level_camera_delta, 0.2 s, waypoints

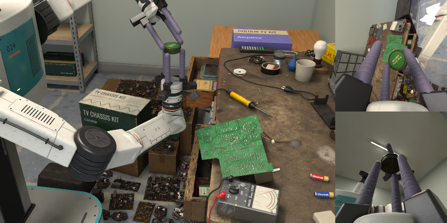R 10 427 1029, 0 -100 0, 99 0 11, 47. L 15 384 1023, 49 56 -66, -86 41 -29, 61. Camera 732, 0 52 85, 100 0 0

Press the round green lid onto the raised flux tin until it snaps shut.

R500500500500500500490 L500498500500500500491
